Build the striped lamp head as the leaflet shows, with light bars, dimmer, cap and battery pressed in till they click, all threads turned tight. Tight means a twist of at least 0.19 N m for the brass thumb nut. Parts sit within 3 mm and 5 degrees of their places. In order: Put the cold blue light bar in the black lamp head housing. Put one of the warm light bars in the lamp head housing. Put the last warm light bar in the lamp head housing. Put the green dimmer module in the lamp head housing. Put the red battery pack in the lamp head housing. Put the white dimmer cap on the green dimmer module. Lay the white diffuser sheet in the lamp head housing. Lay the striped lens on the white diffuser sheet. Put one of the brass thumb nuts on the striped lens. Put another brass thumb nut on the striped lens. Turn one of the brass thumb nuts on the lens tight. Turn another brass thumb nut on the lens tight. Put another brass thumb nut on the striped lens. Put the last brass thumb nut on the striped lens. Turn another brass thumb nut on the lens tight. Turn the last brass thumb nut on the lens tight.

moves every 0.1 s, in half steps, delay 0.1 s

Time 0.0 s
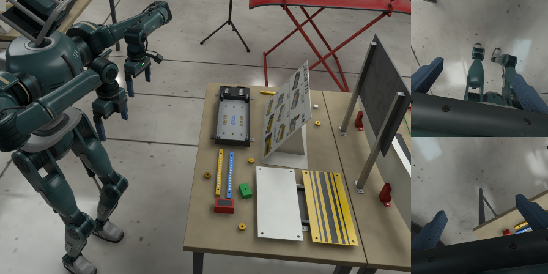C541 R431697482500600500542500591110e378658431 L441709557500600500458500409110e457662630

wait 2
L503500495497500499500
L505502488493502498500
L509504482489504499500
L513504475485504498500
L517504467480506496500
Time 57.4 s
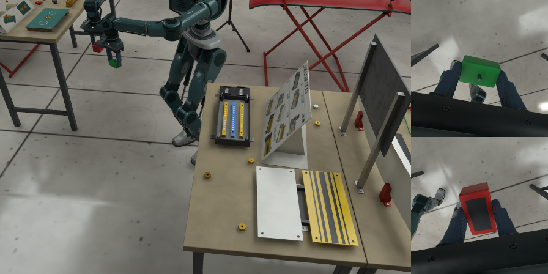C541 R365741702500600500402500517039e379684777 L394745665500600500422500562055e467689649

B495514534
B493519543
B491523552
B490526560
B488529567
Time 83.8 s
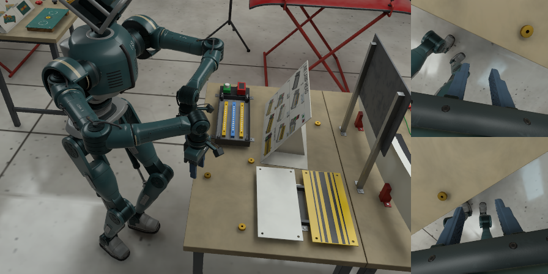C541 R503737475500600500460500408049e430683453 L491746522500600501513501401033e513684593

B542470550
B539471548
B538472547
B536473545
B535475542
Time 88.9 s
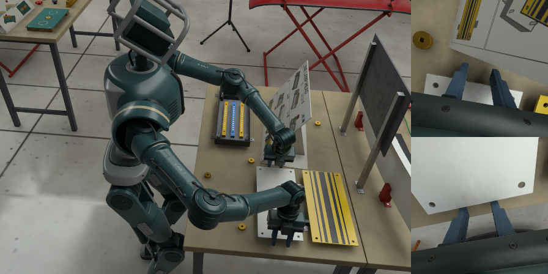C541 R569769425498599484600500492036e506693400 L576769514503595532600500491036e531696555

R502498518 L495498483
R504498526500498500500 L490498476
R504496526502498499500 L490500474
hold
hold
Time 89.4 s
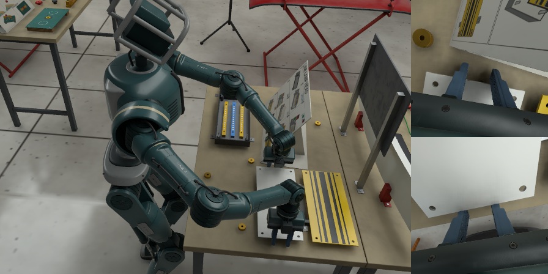C541 R569769425498598481600500492036e507692401 L576770514503594535600500491036e530697552

L490498474494500500500
hold
L492500473
hold
hold
R502474527 L492476473
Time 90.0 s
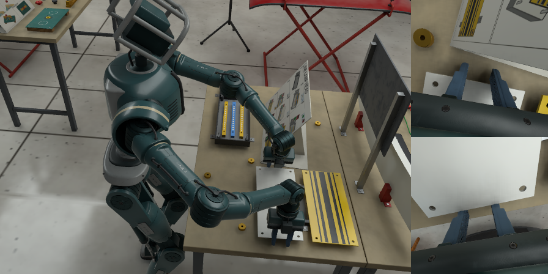C541 R569769425498598481600500492036e507692401 L576769514503594535600500492036e530697552

R502448527 L492450473
R500426527 L490426474
R493420523 L481418472
R471424515 L459424465
R446434509 L435434460
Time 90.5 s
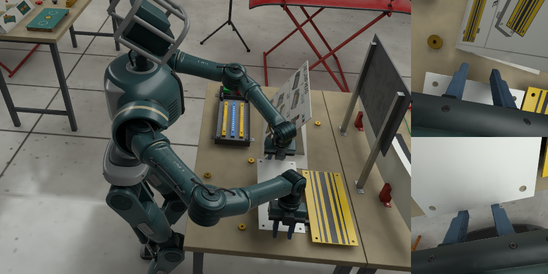C541 R568757425498598481600500492036e505688399 L575757514504594535600499492036e532689556

R426448511 L415448464
R415464523 L405464478
R425478555 L416478512
R442488589 L435486546
R461496611 L455494569
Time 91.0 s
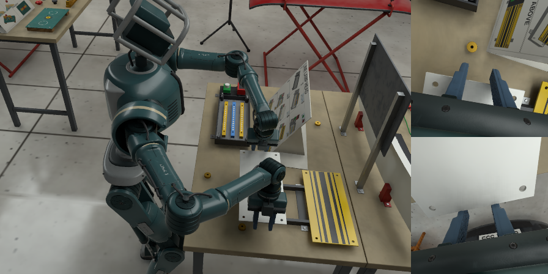C541 R550746426499598482600500492036e491684390 L556746514504594535600499492036e534682567

R472502618e554500531 L467500575
R479504620e566498542 L472502578495500504500
R482502621 L475502579
R482502621 L475502581
R482502621 L477502581
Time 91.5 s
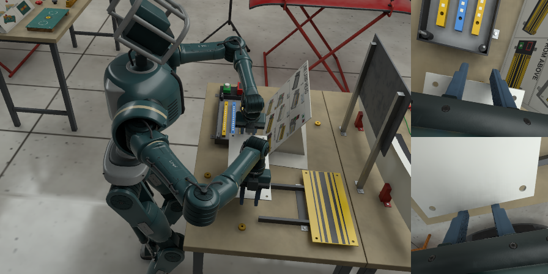C541 R542746451498598481600501492036e504684397 L548747539503594535600500492036e532680593

R482502621 L477502581
R482502621 L477502581
R482502621 L479502580
R480502622e559504586 L477502581494502500500
R480502622 L477502581
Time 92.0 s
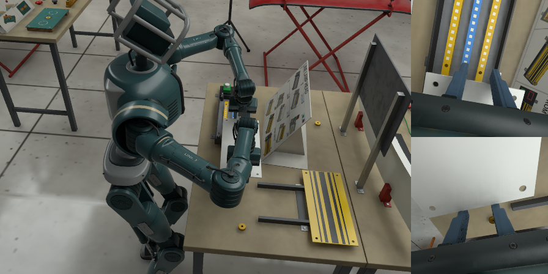C541 R537748478498598481600501493036e520687415 L543748566503594535600500492036e521680618

R482502621 L477502581e430496572
R482502621 L479502580e428494565
R482502621 L477504581
R480502622 L477506579
R480502624 L477506581
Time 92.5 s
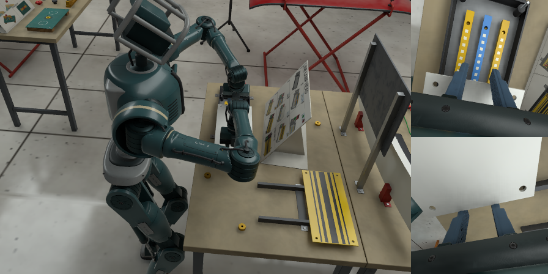C541 R532750504498598480600501493036e532689440 L538750593504594535600499491036e501680638

R480500624 L479504580
R479500620 L478502576
R480500611510502499500 L479502567
R483500598 L481502554
R490498568 L489502524
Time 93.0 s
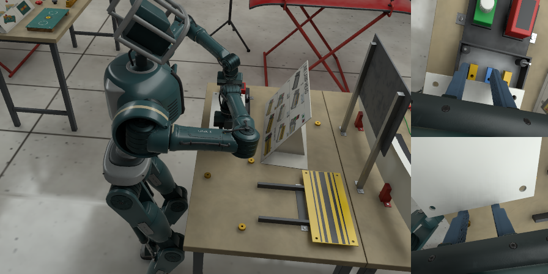C541 R527752530498598480600501493036e534692466 L533752619503594535600500491036e477683649

hold
hold
R500494521 L499496477
hold
R501494525 L500498481
